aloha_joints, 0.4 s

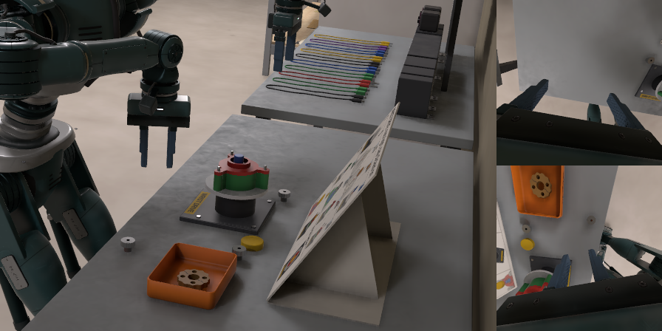R joints 100 62 -98 130 -85 87 -43, 342 -222 988, 0 0 -100, -93 -36 0, 35. L joints 112 66 -102 101 -80 97 -145, 440 352 1062, 0 0 -100, 0 -100 0, 110. Torso joints 405. Base. Camera 841 -1533 1540, -22 90 -37, 96 27 8
[1.959, 1.155, -1.774, 1.763, -1.388, 1.690, -2.536, 1.00, 1.752, 1.080, -1.711, 2.274, -1.492, 1.526, -0.754, 0.32, 0.405, 0.000, 0.000, 0.000]

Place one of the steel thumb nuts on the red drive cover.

[1.959, 1.154, -1.774, 1.762, -1.389, 1.690, -2.537, 1.00, 1.641, 1.304, -1.782, 2.360, -1.655, 1.463, -0.523, 0.32, 0.405, 0.000, 0.000, 0.000]
